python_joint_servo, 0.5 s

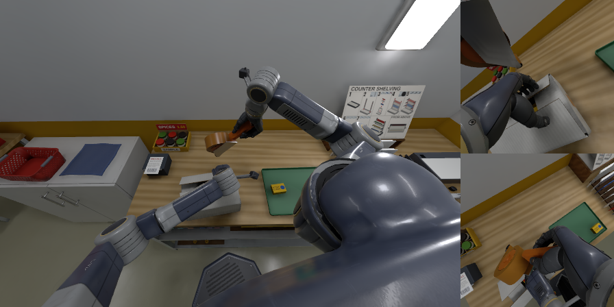R joints 65 77 -69 109 67 -103 131, 476 -282 372, 32 52 -79, 9 -85 -53, 16, tips 16 33 124, 20 64 124, 4 63 126, -12 52 118, -17 34 92. L joints -18 48 -73 75 11 -78 70, 410 -190 158, 0 0 -100, -95 31 0, 71, tips 15 -4 125, 21 -90 126, 4 -90 125, -13 -88 122, -27 -88 109. Torso joints 775. Base. Head -29 51. Camera 101 -39 781, 55 -31 -78, -49 -87 0
right.servo_j([1.136, 1.336, -1.205, 1.901, 1.172, -1.791, 2.293])
right.gripper.move(0.016)
right.move_thumb(0.016, 0.033, 0.124)
right.move_index(0.020, 0.064, 0.124)
right.move_middle(0.004, 0.063, 0.126)
right.move_ring(-0.012, 0.052, 0.118)
right.move_little(-0.017, 0.034, 0.092)
left.servo_j([-0.311, 0.843, -1.281, 1.311, 0.191, -1.367, 1.230])
left.gripper.move(0.071)
left.move_thumb(0.015, -0.004, 0.125)
left.move_index(0.021, -0.090, 0.126)
left.move_middle(0.004, -0.090, 0.125)
left.move_ring(-0.013, -0.088, 0.122)
left.move_little(-0.027, -0.088, 0.109)
torso.move(0.775)
base.move(0.000, 0.000, 0.000)
head.move(-0.507, 0.884)

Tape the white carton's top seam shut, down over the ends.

right.servo_j([0.791, 1.379, -1.328, 1.825, 1.082, -1.768, 2.594])
right.gripper.move(0.001)
right.move_thumb(0.019, 0.076, 0.100)
right.move_index(0.020, 0.044, 0.116)
right.move_middle(0.005, 0.045, 0.119)
right.move_ring(-0.012, 0.050, 0.117)
left.servo_j([-0.336, 0.792, -1.303, 1.210, 0.142, -1.269, 1.273])
left.gripper.move(0.041)
left.move_thumb(0.015, -0.018, 0.124)
left.move_index(0.021, -0.081, 0.125)
left.move_middle(0.004, -0.082, 0.125)
left.move_ring(-0.013, -0.085, 0.122)
left.move_little(-0.028, -0.087, 0.109)
